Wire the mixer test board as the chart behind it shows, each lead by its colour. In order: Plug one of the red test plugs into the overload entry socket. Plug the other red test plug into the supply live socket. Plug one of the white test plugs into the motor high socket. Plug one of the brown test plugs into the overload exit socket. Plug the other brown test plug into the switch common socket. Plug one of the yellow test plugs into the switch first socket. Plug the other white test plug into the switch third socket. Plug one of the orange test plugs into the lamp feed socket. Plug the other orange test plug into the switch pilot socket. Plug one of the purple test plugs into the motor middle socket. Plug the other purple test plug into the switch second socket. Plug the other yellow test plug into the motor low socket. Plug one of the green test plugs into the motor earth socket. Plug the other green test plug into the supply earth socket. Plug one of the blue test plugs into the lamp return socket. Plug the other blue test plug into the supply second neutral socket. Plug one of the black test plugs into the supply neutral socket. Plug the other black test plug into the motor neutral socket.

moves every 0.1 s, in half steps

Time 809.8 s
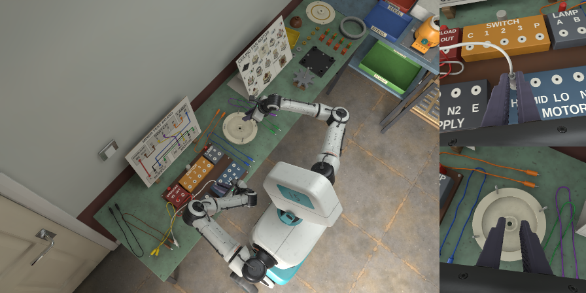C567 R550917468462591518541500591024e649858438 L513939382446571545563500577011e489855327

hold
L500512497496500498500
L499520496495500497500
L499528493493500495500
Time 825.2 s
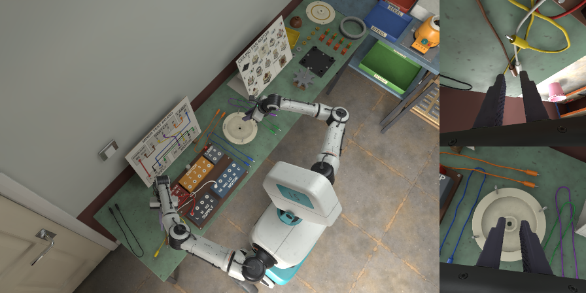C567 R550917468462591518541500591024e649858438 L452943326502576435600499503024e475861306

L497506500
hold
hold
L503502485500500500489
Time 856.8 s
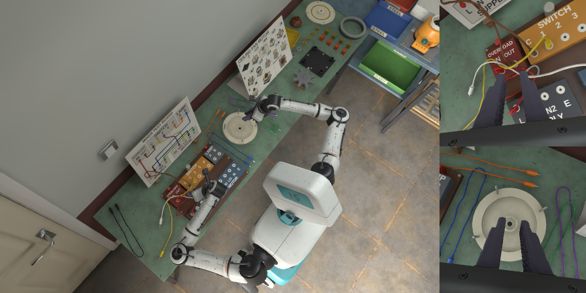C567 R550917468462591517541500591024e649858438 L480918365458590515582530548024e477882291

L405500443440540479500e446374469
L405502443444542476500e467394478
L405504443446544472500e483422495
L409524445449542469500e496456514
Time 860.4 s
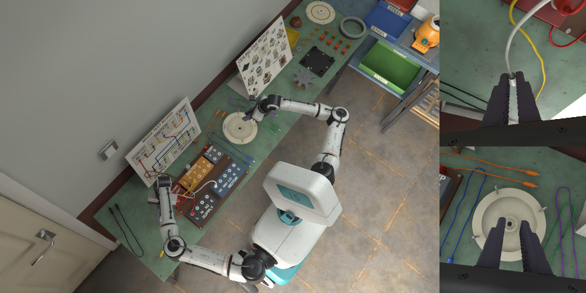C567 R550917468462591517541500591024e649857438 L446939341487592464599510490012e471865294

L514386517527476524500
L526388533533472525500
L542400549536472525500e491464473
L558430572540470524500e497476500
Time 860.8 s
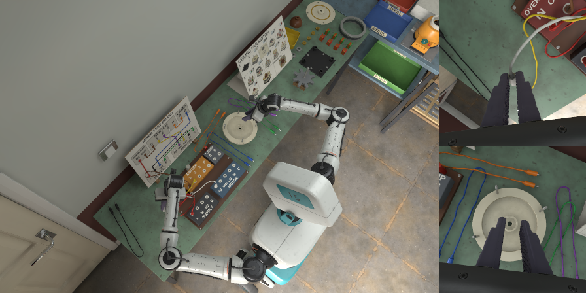C567 R550917468462591517541500591024e649858438 L453916349473595485594529516012e468856284

L572460589544468523500e503498523
L579484598548468521500
L582496601548468518500
L582500601550470514500
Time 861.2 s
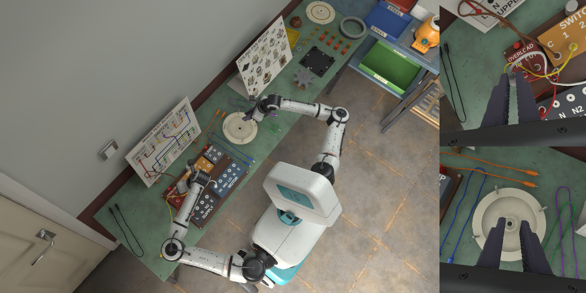C567 R550917468462591518541500591024e649858438 L471913370459591510582531548012e469858292

L582500601551472513500
L582500598552474510500
L582502598549478507500e537534568
L578512596547480504500e542532569
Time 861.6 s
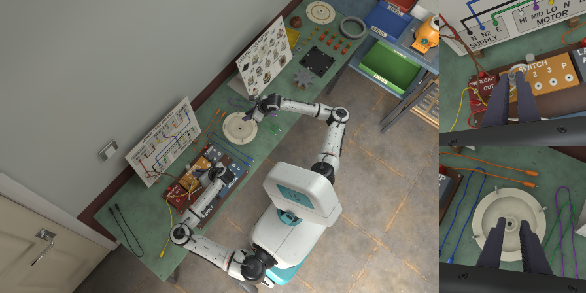C567 R550916468462591518541500591024e649858438 L489913392449579534569514571012e477866307

L570526587540484501500
L551546559528490500500
L527560530516496500500
L509550511507498499500
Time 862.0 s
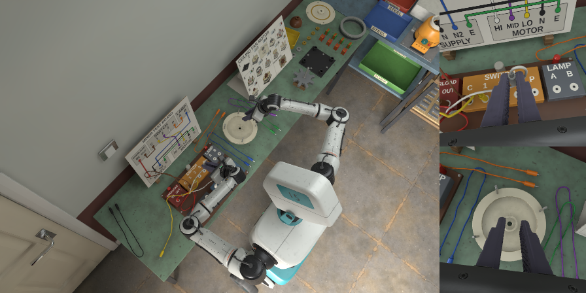C567 R550917468462591518541500591024e649858438 L498924403446572544563501577012e485875317

L501530502
L500514500
hold
hold
hold
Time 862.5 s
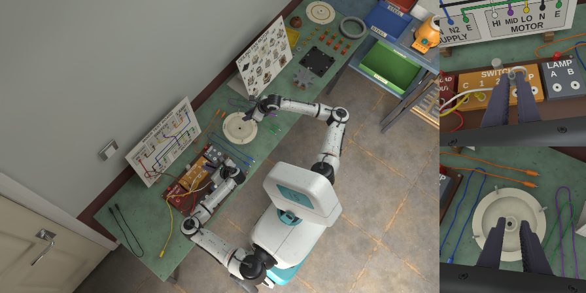C567 R550917468462591518541500591024e649858438 L498926403446572544563500578012e486878316

L499512498
L499526498501502502500
L498540501e502512493
L498546501e505514496
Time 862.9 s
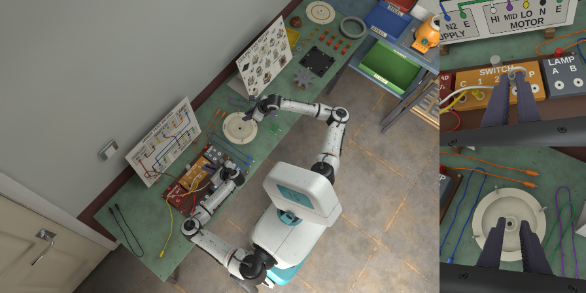C567 R550917468462591518541500591024e649858438 L498931403446571545564500577012e486879315

L500540500e505514496
L502528499501500502500
L500518500
L502514499
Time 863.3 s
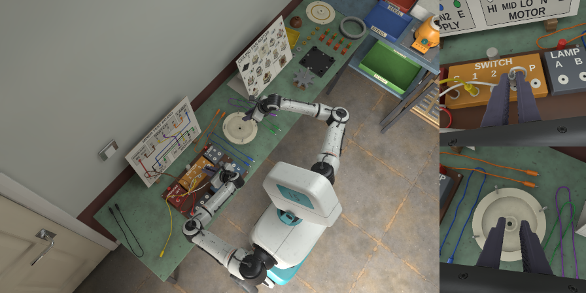C567 R550917468462591518541500591024e649858438 L498938403445571545564500577012e488882315

L500512500
L500512500
hold
hold
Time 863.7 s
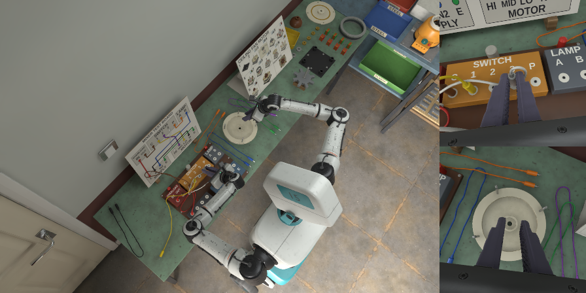C567 R550916468462591518541500591024e649858438 L498940403445570545564500577012e488883315

hold
L499516498497500497500
L499524496496500495500
L499532493493500495500
L500540490491500495500
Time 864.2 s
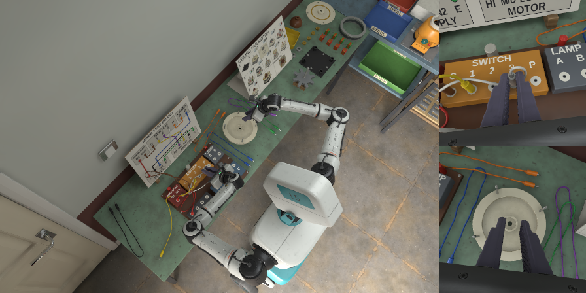C567 R550916468462591518541500591024e649858438 L498941403446571545564500577012e488884314

L500540487
L501534489
L501520494495500497500
L499506498499500498500
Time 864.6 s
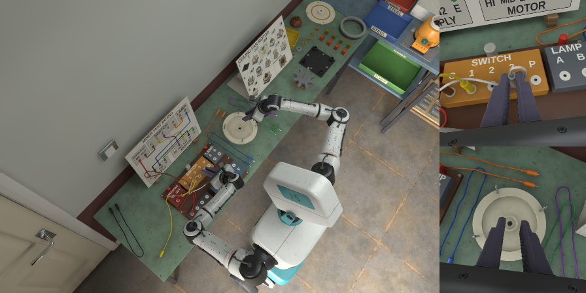C567 R550917468462591518541500591024e649858438 L498941403446571545564500577012e488884314

L500504500
hold
hold
L500504500500500500500
hold
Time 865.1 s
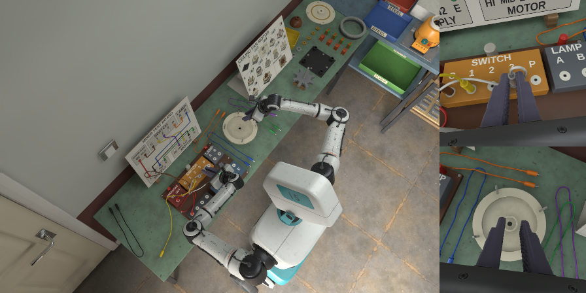C567 R550916468462591518541500591024e649858438 L498941403446571545564500577012e488885314

hold
L501520494495500497500e500498500
L501534489492498493500e502502499
L502542483491498492500
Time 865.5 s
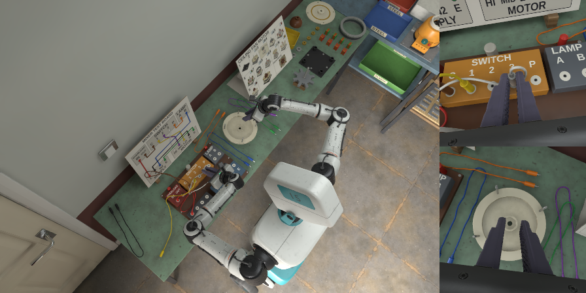C567 R551916468462591518541500591024e649857438 L498941403446571545564499577012e488884314

L505546481489500493500
L506546485
L505544491
L498542488
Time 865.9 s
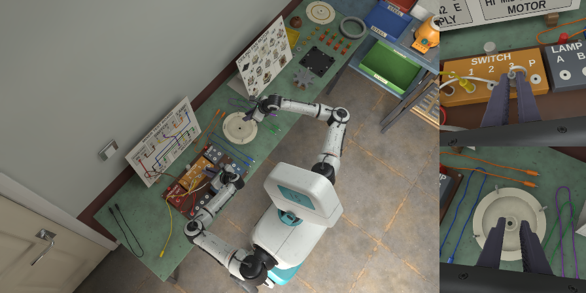C567 R551916468462591518541500591024e649857438 L498942403445570545564500577012e489884314

L493542485
hold
L498538488
L499520493493498498500
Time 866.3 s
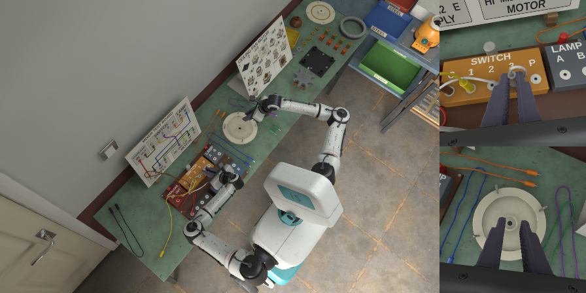C567 R551916468462591518541500591024e649858438 L498942403446571545564500577012e488884314

L499504498497498500500
L498500501499500498500
L498500501500500500500
hold
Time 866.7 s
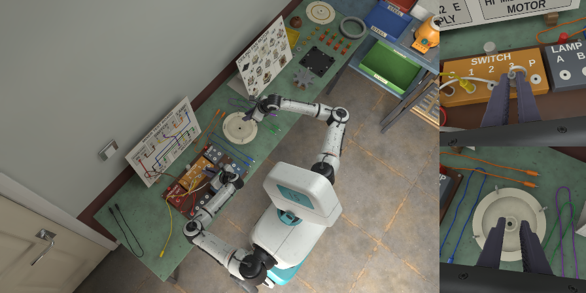C567 R550916468462591518541500591024e649858438 L498942403446571545564500577012e488884314

hold
L498484501
L498464501500502503500e492480506
L504438502499508514500e491466515
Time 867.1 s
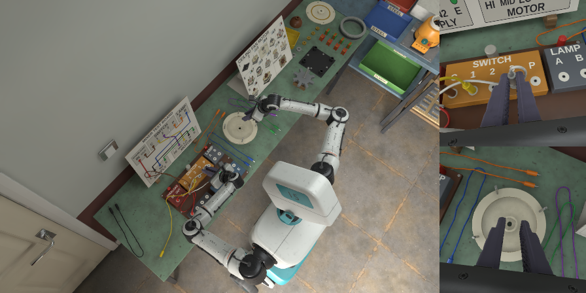C567 R550917468462591517541500591024e649858438 L498937403445570545565501576012e488883314

L510424502497516528500e495460522
L517446502490524539500
L518462503486530550500
L521472504483530555500
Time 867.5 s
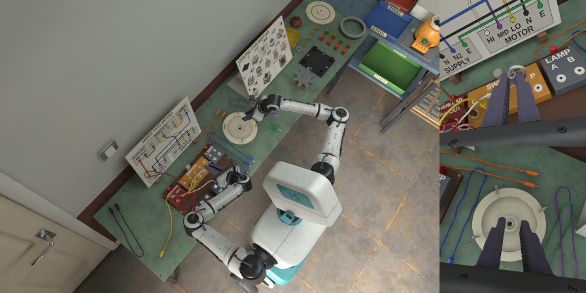C567 R550917468462591517541500591024e649857438 L501926404435555552574530561012e488875320

L522480502483526555500
L522486502481524556500e535480546
L522490502480522558500e542480549
L521494504478518559500e550490547
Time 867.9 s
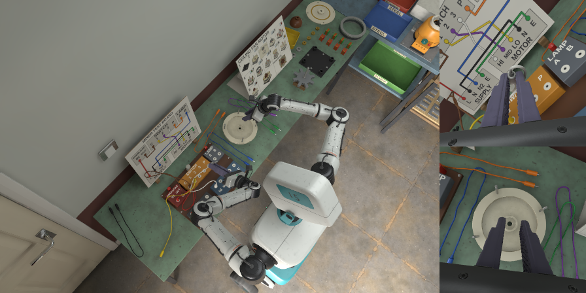C567 R550917468462591518541500591024e649858438 L506923404425531559561568541012e496871330

L523498502478514556500e552512535
L523500502482508545500e542526520
L520502502490504529500e528532506
L507504502500502503500e501528489
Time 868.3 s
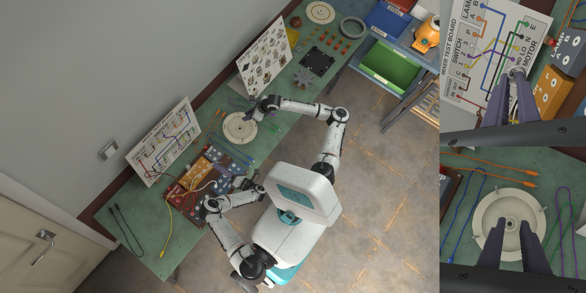C567 R550917468462591517541500591024e649858438 L511923405422515560540586530012e505875335

L493506501508498478500e477516478
L483504498516492459500
L480500498520488445500
L479498496522484441500
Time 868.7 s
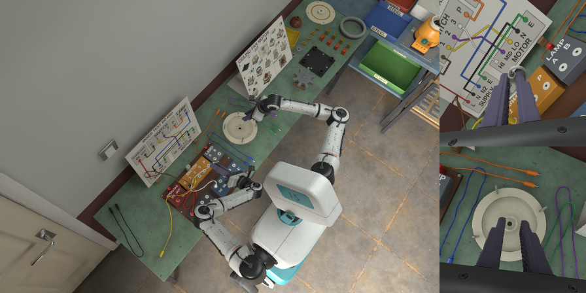C567 R550917468462591517541500591024e649858438 L507923404426534558563564543012e497878328

L477500498522480441500e463500463
L477502498520476442500e469498468
L479502499519472444500e476510468
L477506498517470445500e481518467
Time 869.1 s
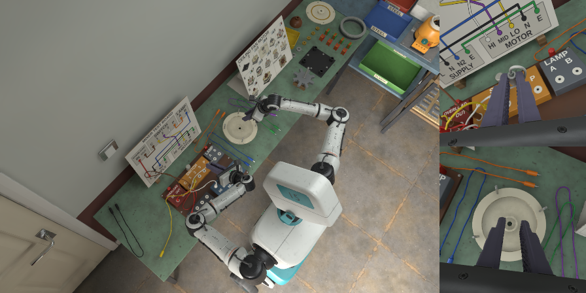C567 R550917468462591517541500591024e649858438 L502924404436557551573525564012e490879320

L475508497517468448500e485518469
L477512498512474457500
L483512498506482472500
L490506498503490487500
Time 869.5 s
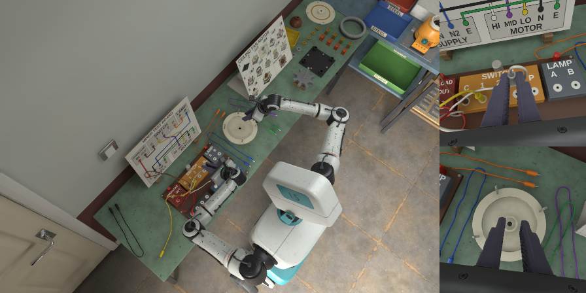C567 R550917468462591518541500591024e649858438 L498926403445571545564501577012e488882315

hold
L500500500
L500502500500500500500
L500500500500502500500
L500500500499512498500
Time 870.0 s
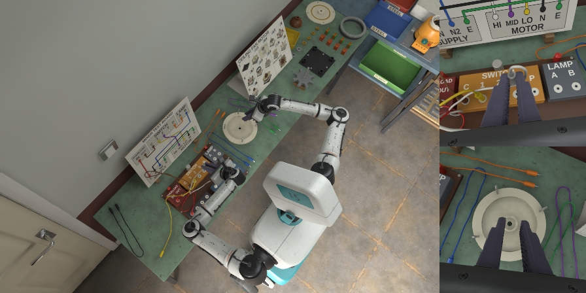C567 R550917468462591517541500591024e649858438 L498926403445571545564500577012e488883314

L501500502497524497500
L498500501495540497500
L498500501495552497500
L498500501497558497500
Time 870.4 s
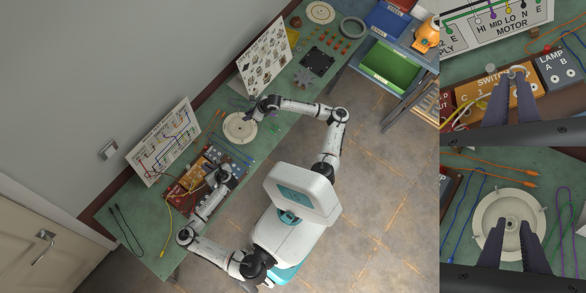C567 R550917468462591517541500591024e649858438 L497926404461574555583501556012e480880305

L501500502500558497500e458470429
L503500500503558497500
L503500497504556499500
L502500499506544501500
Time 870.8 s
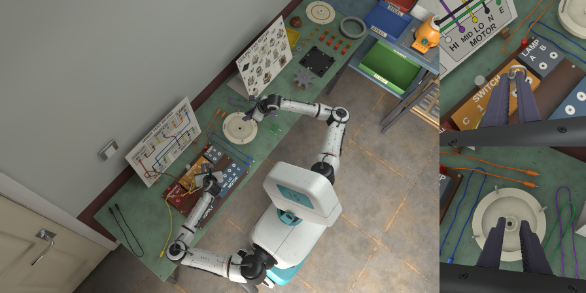C567 R550917468462591517541500591024e649858438 L498926403489573567599499516012e473874290

L502500499506532501500
L502500499504516502500
L500500500
L500500500500500500500
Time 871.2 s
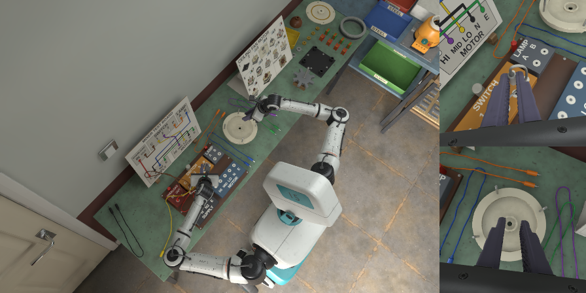C567 R550917468462591517541500591024e649858438 L498926403499571571600500502012e471872286

hold
hold
L497488493
L492474483
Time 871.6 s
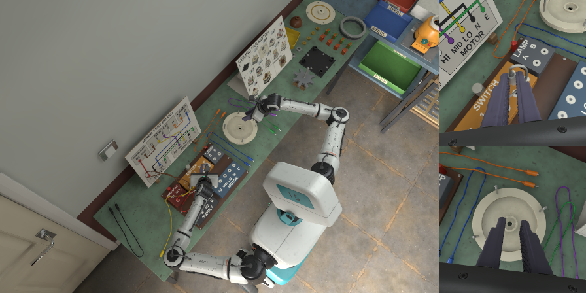C567 R550917468462591517541500591024e649858438 L498925403499571571600500502012e471872285

L486460476497496500500
L483452473496488498500e490468485
L488458479489464496500e495476517
L493472488485440494500e509490565
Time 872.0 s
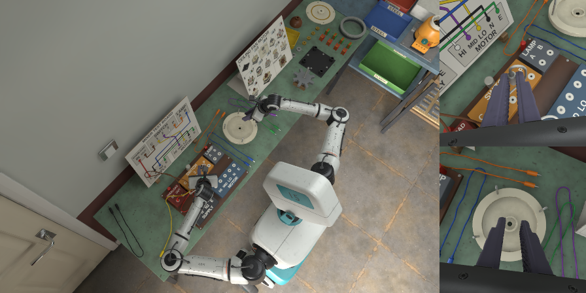C567 R550916468462591518541500591024e649857438 L494916397491574567599498515012e469866284

L503482500487428497500e521498599
L511490507490426500500
L510500510494426502500
L509510511499426506500
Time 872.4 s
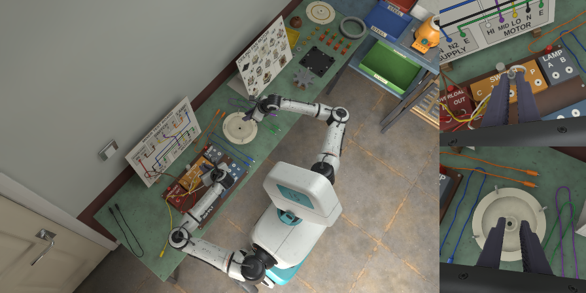C567 R550917468462591518541500591024e649858438 L496914398460578547577500564012e477867307

L508518509503426507500e571520604
L506522508506430511500e577520592
L507532512507442512500e575524573
L508542517507458512500e567526554
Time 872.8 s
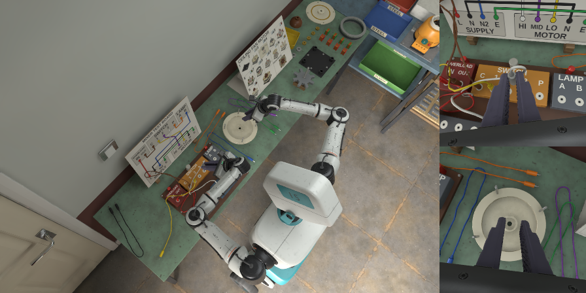C567 R550917468462591518542500591024e649857438 L497919400436573523534501594012e493872327

L505542516505478506500
L501532514
L501518507
L500506503
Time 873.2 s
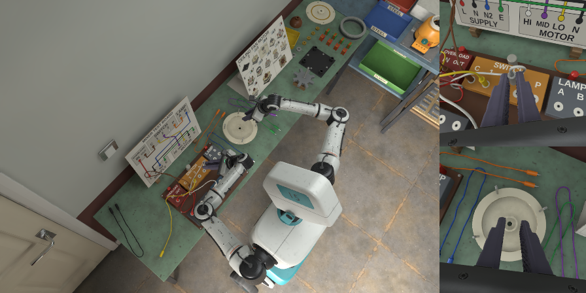C567 R550917468462591518541500591024e649858438 L498926403432571517525500597012e499876331

L500502500500500500500
L500500500
hold
L500502500
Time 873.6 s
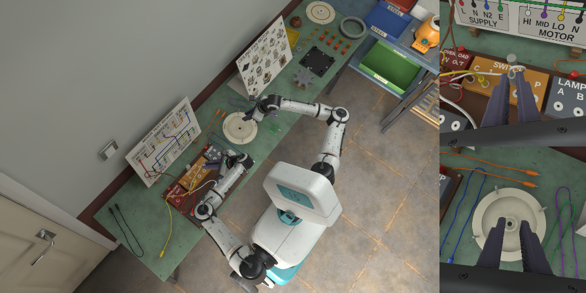C567 R550917468462591517541500591024e649858438 L498926403432571517525500597012e500876331

L500514500
L500528500500500497500
L502540499
L500546500
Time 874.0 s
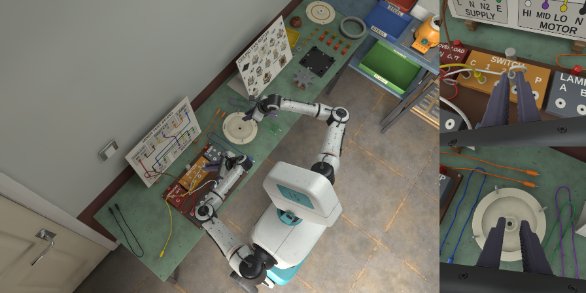C567 R550917468462591517541500591024e649858438 L498933403432572517525500597012e500878330

L500540500
L501528502
L500520500
L500516500e500500500
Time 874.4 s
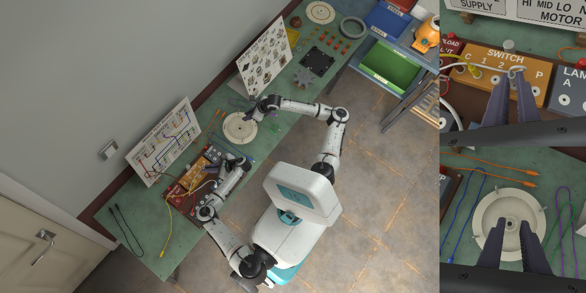C567 R550917468462591517541500591024e649858438 L498939403433572518525500597012e502882329

L500512500
L500510500499500498500
hold
hold
L499514498
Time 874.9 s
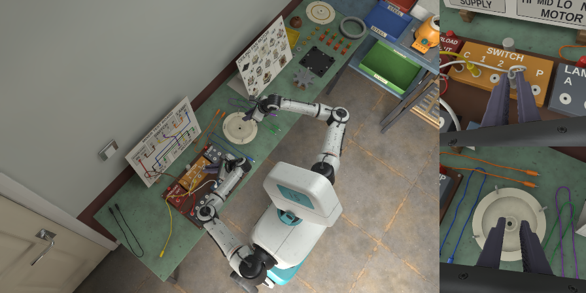C567 R550917468462591518541500591024e649858438 L498940403433572517525500597012e502882330

L500522497497500497500
L501530494496500495500
L501536492495500491500
L500534490
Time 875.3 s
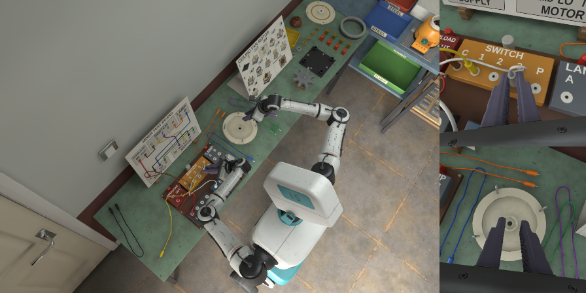C567 R551916468462591518541500591024e649858438 L498943403433572518525500597012e502883329

L501524492
L501514494497500497500
L500502500500500500500
L500500500
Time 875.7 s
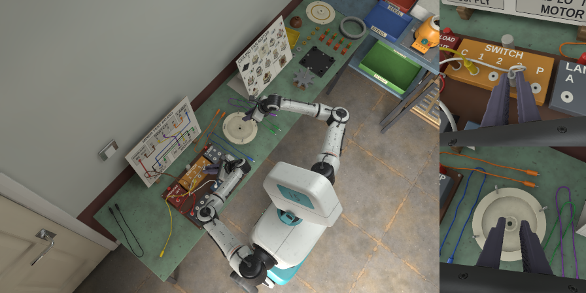C567 R550917468462591517541500591024e649858438 L498943403433572518525500597012e502883329

hold
hold
L500498500
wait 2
L500498500500500500510
L500498500500500500509
hold
